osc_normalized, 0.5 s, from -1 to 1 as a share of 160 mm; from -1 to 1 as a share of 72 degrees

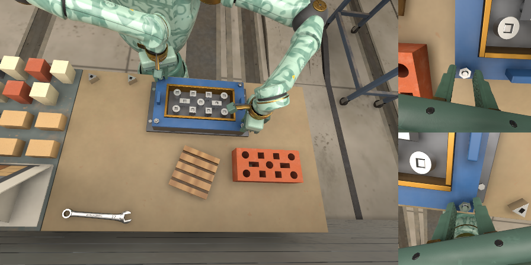R 306 127 82, 0 0 -100, 57 -82 0, 28. L 401 473 83, 1 -1 -100, -100 -6 0, 28. Base. Camera 692 318 691, -33 1 -94, -26 96 10

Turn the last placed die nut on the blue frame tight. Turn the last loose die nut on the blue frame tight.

[0.002, 0.002, 0.002, -0.004, -0.001, 0.026, 0.73, 0.000, -0.003, -0.001, 0.003, -0.003, 0.029, 0.78, 0.000, 0.000, 0.000]
